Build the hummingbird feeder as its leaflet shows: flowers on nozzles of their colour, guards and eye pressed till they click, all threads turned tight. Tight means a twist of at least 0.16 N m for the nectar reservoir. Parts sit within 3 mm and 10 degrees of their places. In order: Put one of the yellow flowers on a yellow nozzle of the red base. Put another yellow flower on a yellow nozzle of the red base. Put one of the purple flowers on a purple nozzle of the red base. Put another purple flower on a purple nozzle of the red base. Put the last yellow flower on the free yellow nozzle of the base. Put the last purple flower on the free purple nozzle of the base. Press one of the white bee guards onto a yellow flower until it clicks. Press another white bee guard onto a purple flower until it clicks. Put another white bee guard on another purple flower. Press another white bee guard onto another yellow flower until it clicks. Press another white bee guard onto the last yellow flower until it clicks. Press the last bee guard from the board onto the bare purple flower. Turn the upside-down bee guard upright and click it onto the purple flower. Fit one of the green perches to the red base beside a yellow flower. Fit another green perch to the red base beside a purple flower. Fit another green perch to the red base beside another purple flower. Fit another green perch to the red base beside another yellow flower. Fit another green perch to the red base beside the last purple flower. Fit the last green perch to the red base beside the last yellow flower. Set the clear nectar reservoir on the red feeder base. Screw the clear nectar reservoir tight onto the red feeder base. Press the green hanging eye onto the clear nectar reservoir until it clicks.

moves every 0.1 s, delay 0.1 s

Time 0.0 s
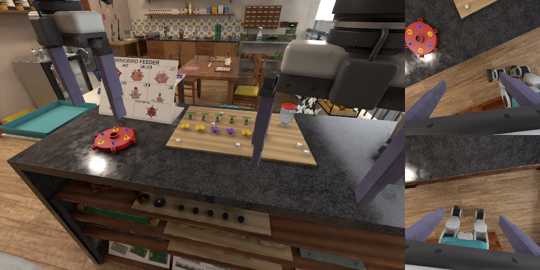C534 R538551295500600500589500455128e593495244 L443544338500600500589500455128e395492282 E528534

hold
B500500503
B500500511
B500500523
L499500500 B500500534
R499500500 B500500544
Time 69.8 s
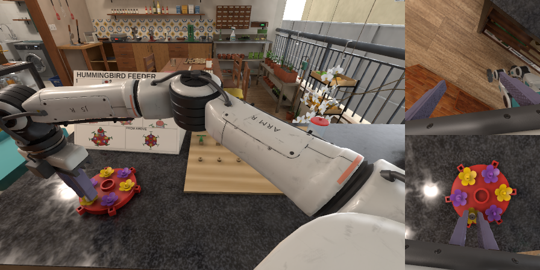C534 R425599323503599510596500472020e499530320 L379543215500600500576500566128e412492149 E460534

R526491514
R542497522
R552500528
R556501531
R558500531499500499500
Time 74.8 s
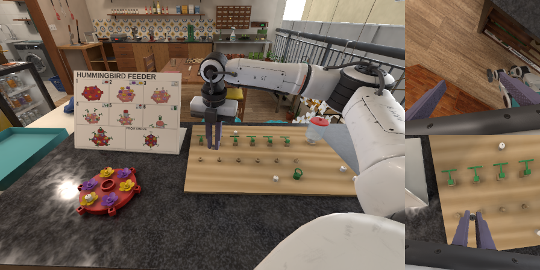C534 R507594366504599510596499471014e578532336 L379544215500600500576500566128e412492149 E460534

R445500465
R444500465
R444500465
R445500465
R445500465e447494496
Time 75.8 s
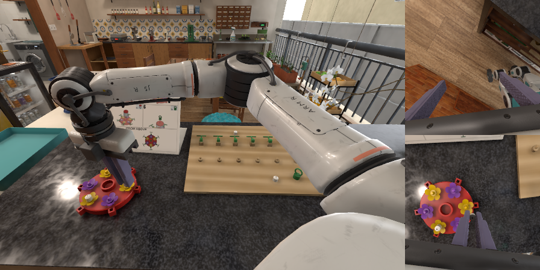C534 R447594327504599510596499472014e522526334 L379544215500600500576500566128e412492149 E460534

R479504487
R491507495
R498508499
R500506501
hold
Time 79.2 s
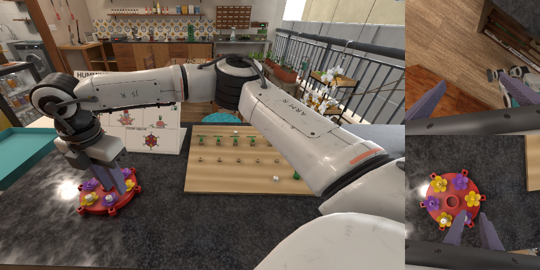C534 R447595325502599510596500472032e517527332 L379544215500600500576500566128e412492149 E460534

R555500520
R558500520e556498511
R559500519
R559500517
R559501515
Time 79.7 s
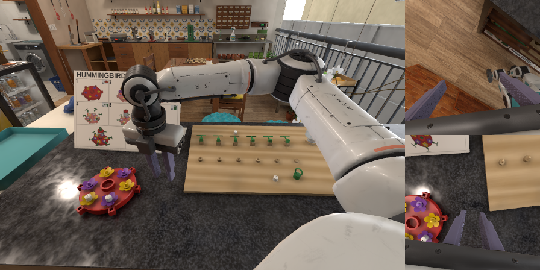C534 R477594336502600510596501472032e547526340 L379543215500600500576500566128e412492149 E460534

R559500513
R559500512
R560500510
R561500508
R561500506
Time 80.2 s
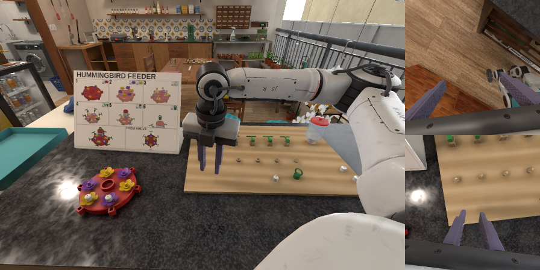C534 R510595343502600510596501472032e581532335 L379543215500600500576500566128e412492149 E460534

R561500504
R561500503
R561500502
R559500500
R554501500e529519459
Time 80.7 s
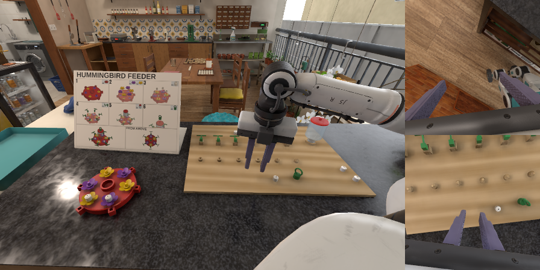C534 R543595345501600510596501472032e609542316 L379543215500600500576500566128e412492149 E460534

R540503500e517516471
R524505500
R511508501
R503509501500501499500
R500506500
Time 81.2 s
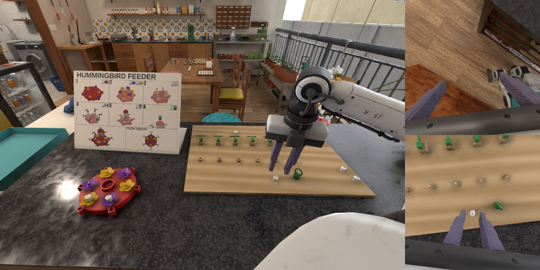C534 R558598345502600509596501472032e619549301 L379544215500600500576500566128e412492149 E460534

R500502500
hold
hold
R500506500
R500512500
R500515500
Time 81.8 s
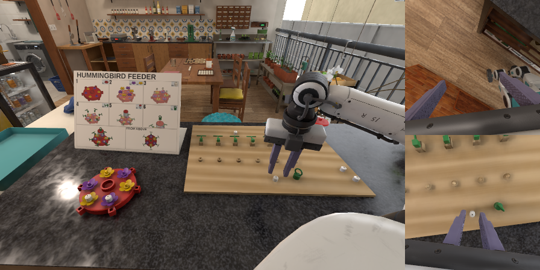C534 R558600345503600509596500471032e619549301 L379544215500600500576500566128e412492149 E460534

R501515500
R500511500
R501508500
R502508500499500499468
hold
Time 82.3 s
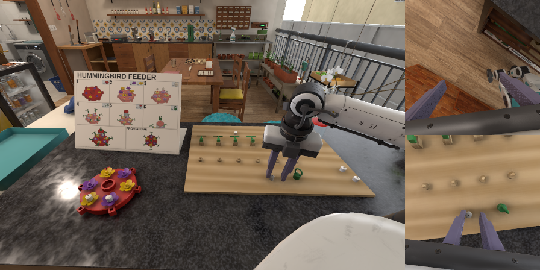C534 R558605345502599510596501472032e620549300 L379544215500600500576500566128e412492150 E460534

hold
hold
hold
hold
hold
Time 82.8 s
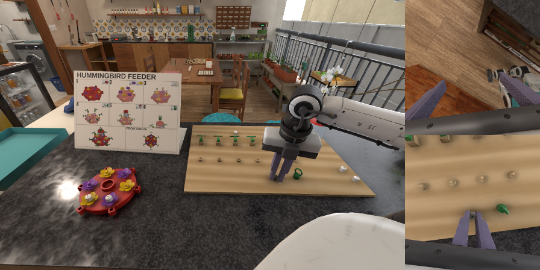C534 R558606345503600509596500471014e620549300 L379544215500600500576500566128e412492149 E460534

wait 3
R500495500
R498487500
R492476500
R482470500
R465477501
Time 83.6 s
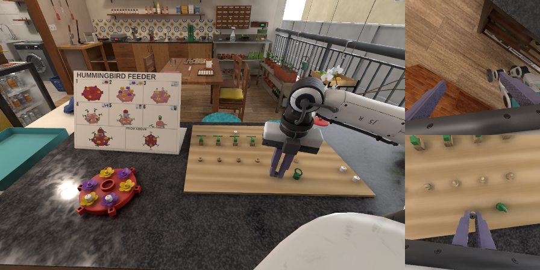C534 R557600345503599510596500472014e619548302 L379544215500600500576500566128e412492149 E460534

R449488501
R440496501
R436500501
R435501501e451478539
R435500501
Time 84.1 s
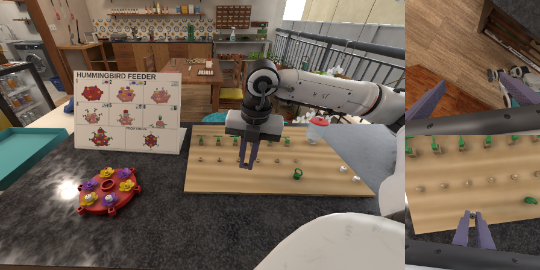C534 R530594345504599509596499471014e600538324 L379544215500600500576500566128e412492149 E460534

R435499502
R435500502
R435500502
R435500502
R435501502
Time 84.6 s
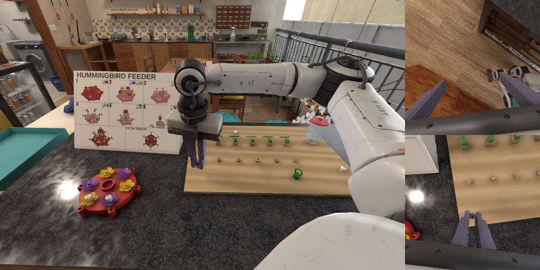C534 R494594346504600509596498471014e566529339 L379544215500600500576500566128e412492149 E460534

R435500502e439494500
R435500502e439494494
R435499503501499502500
R439500503
R444500503
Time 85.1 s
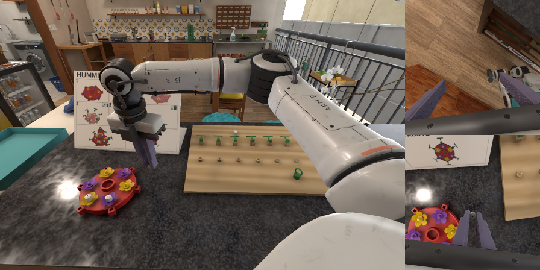C534 R458594345504600508596499472014e531526337 L379544215500600500576500566128e412492149 E460534

R460502503
R476504503
R490507503
R498508502
R500506502
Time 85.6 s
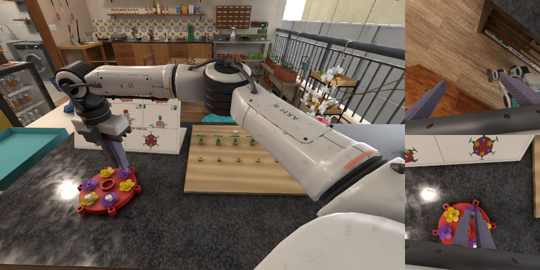C534 R439595346503600509596500472014e512529330 L379544215500600500576500566128e412492149 E460534

hold
hold
hold
R500506500
R500512501
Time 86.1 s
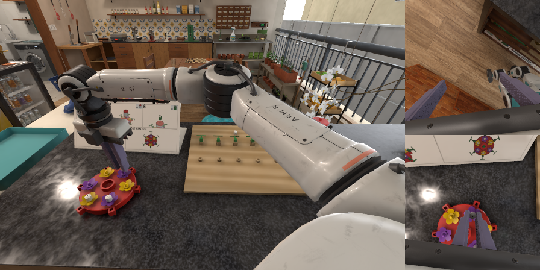C534 R439597346502600509596500472014e512530330 L379544215500600500576500566128e412492149 E460534

R500512501
R500510500
R500513500
R500515500
R500517499
